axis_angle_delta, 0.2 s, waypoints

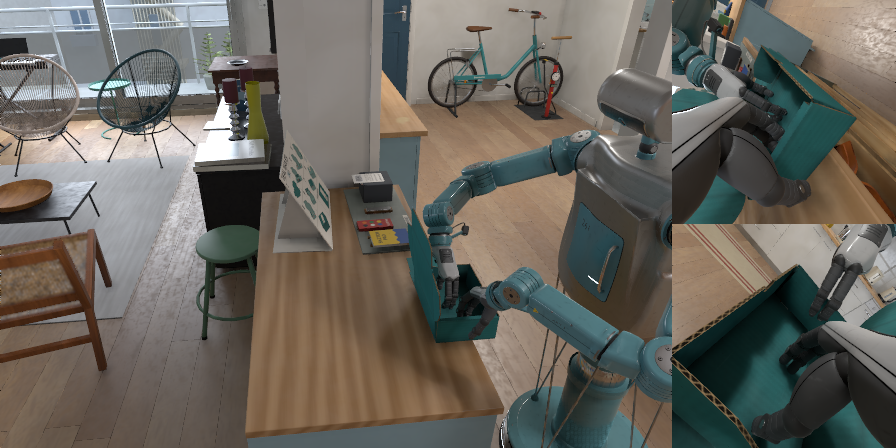R 499 -42 877, 6 1 -100, 0 100 1, 67, tips 15 4 124, 21 88 125, 4 85 125. L 489 123 914, 36 0 -93, 0 100 0, 44, tips 15 -17 124, 21 -76 125, 4 -76 125. Base. Camera 877 1012 1737, -7 -86 -50, -100 9 -2

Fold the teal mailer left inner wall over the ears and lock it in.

right position: 0.0 -0.6 -1.5; rotation: -0.99 0.15 -0.02 1.7; gripper: 4.9; thumb: 0.1 1.0 0.1; index: 0.0 -1.6 0.0; middle: 0.0 0.0 0.0
left position: 2.4 -0.4 -1.2; rotation: 0.01 -1.00 0.00 11.5; gripper: 3.6; thumb: 0.0 -0.4 0.0; index: 0.0 0.5 0.0; middle: 0.0 0.4 0.0
base: 0.0 0.0 0.0
